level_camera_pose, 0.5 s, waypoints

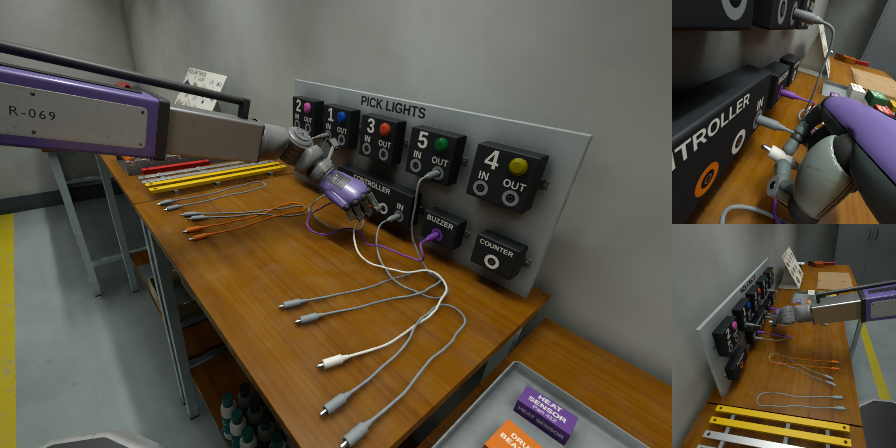R 95 340 698, 48 86 15, 62 -21 -75, 0, tips 18 38 104, 19 57 103, 7 33 70, -8 28 64, -17 31 56. Base. Camera 390, 3 46 89, 100 -6 0
R524585425548586515562479425000t500500500i500500500m500500500r500500500l500500500 B500500500

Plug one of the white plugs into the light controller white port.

R526587426548586516563479425000t504526475i505479484r500500499l500500501
